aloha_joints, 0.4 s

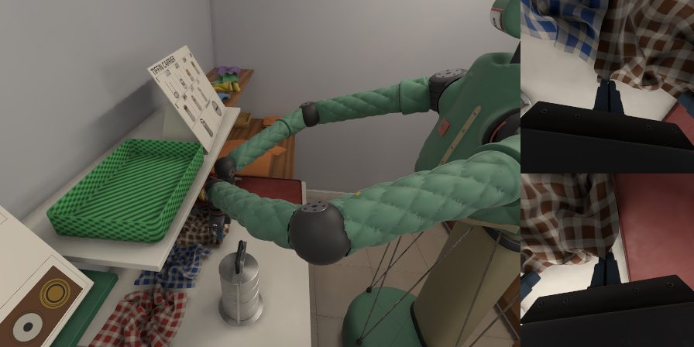R joints 69 24 -86 76 -109 80 -127, 882 -53 49, 0 0 -100, 0 -100 0, 2. L joints 81 26 -107 79 86 -67 54, 876 98 49, 0 0 -100, 0 -100 0, 2. Torso joints 785. Base. Camera 653 843 827, 9 -84 -54, -99 -12 2
[1.420, 0.460, -1.874, 1.371, 1.496, -1.173, 0.945, 0.01, 1.198, 0.413, -1.507, 1.327, -1.896, 1.395, -2.209, 0.02, 0.785, 0.000, 0.000, 0.000]

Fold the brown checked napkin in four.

[1.448, 0.534, -1.886, 1.556, 1.458, -1.185, 1.059, 0.01, 1.193, 0.496, -1.513, 1.527, -1.907, 1.428, -2.095, 0.01, 0.784, 0.000, 0.000, 0.000]
